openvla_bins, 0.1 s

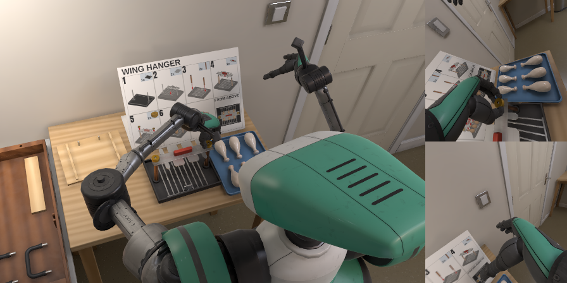R 198 -226 1306, -65 3 76, 61 -56 55, 96, tips 15 -12 123, 21 106 124, 4 106 125, -13 107 122, -28 104 102. L -15 3 1362, -9 64 76, -63 56 -54, 15, tips 16 -32 124, 24 -63 126, 6 -60 125, -10 -43 56, -22 -42 51. Base. Camera 1166, 8 -65 -76

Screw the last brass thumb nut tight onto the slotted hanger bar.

128 128 128 128 128 128 255 128 128 128 128 128 128 128 128 128 128 128 128 128 128 128 129 128 128 127 133 134 1 128 128 128 128 128 128 128 128 128 128 128 128 128 128 128 128 128 128
